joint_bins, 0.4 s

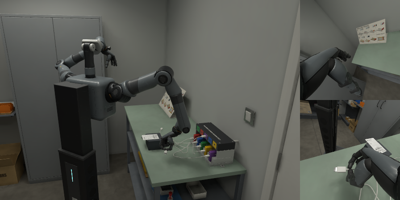R joints -24 123 -50 106 -15 49 47, 185 -471 936, -32 -11 -94, 16 97 -17, 0, tips 17 37 108, 24 51 109, 6 44 68, -13 41 61. L joints 77 81 -33 121 86 -97 58, 521 207 1385, 0 0 -100, -100 0 0, 96, tips 17 13 122, 29 -106 123, 6 -107 125, -18 -107 121. Torso joints 767. Base. Camera -961 -962 1668, 84 45 -30, 47 -88 1

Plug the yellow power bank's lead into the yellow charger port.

122 120 162 104 63 163 109 0 128 128 128 128 128 128 128 128 128 128 128 128 128 128 128 128 128 128 128 255 128 128 128 128 128 128 128 128 128 128 128 128 128 128 128 128
